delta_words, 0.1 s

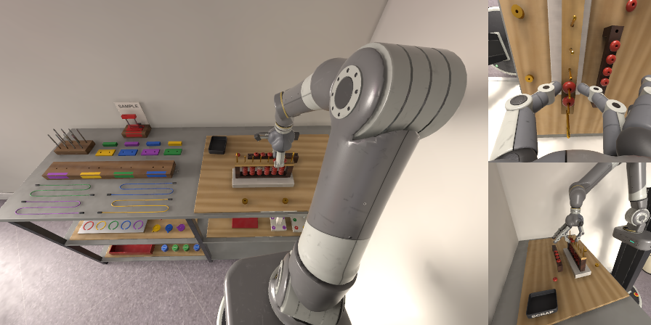R 140 614 550, 0 100 6, -2 -6 100, 29, tips 0 -27 176, 30 124 157, 0 25 178, -30 125 157. Base. Camera 774, 0 76 65, 100 0 0

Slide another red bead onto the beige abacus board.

R near 1 tipaway 0 close 3t500503500i500501500m500497500r500500501 B500500500
